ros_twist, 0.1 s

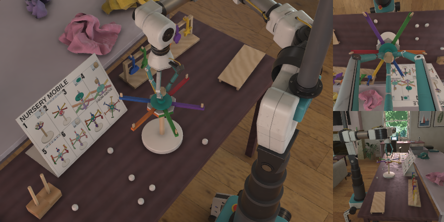R 442 -15 290, 0 0 -100, 63 77 0, 25, tips 0 -18 198, 17 10 198, -16 10 199. Base. Camera -123 904 1574, 31 -52 -79, -86 -50 -1

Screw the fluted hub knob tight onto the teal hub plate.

twist: {linear: {x: 0.000, y: 0.000, z: 0.000}, angular: {x: 0.00, y: 0.00, z: 0.00}}
gripper: {position: 0.010}
thumb: {thumb_x: 0.000, thumb_y: -0.012, thumb_z: 0.006}
index: {index_x: 0.000, index_y: 0.000, index_z: 0.000}
middle: {middle_x: -0.004, middle_y: -0.004, middle_z: 0.011}
cmd_vel: {linear: {x: 0.000, y: 0.000}, angular: {z: 0.00}}
